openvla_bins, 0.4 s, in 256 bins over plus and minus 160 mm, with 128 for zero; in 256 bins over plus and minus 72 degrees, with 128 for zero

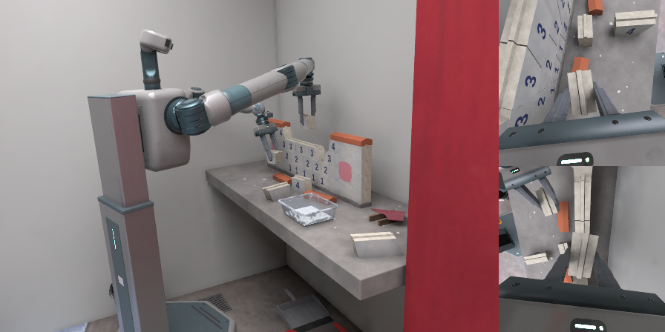R 285 -229 1892, 6 97 25, 96 -13 24, 49. L 130 -58 2011, 32 94 -8, -75 21 -62, 49. Base. Camera 592, -6 -97 -25

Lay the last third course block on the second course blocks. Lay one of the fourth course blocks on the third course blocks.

129 129 127 128 128 128 78 129 128 127 128 128 128 78 146 146 137
